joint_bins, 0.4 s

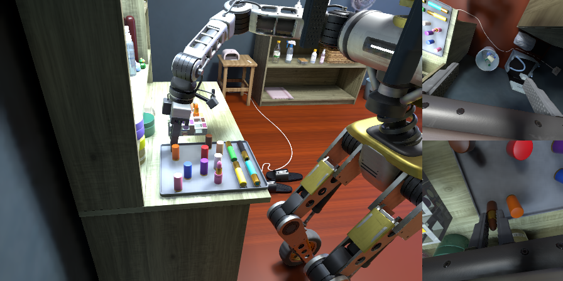R joints 94 36 -111 84 -94 67 -121, 542 -206 50, 17 -3 -98, 17 98 0, 15. L joints 134 36 -107 72 -60 111 -144, 460 241 407, 0 0 -100, 0 100 0, 110. Torso joints 331. Base. Camera 680 458 469, -30 -79 -53, -94 33 5

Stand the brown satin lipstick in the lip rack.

145 142 134 145 135 144 126 22 128 128 128 128 128 128 128 255 128 128 128 128
